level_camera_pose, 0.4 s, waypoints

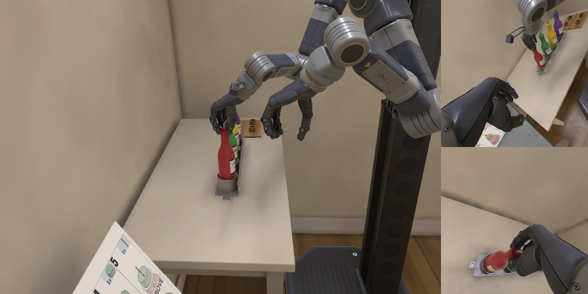R -18 458 1049, -3 100 -1, -86 -2 51, 20, tips 11 31 123, 20 64 125, 4 69 124, -13 61 122, -27 62 109. L 133 339 747, 0 100 0, 82 0 -57, 37, tips 15 -20 124, 21 -73 126, 4 -73 126, -12 -73 122, -27 -75 109. Base. Camera 675, -3 44 90, 100 7 0
R495614512497600499414498551020t500500500i500500500m500500500r500500500l500500500 L533585437500600500582500443037t500500500i500500500m500500500r500500500l500500500 B500500500

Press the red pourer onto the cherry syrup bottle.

R496617513500600500414500551005t508537483i500479492m501486496 L532585436500600500582500443037i500499500
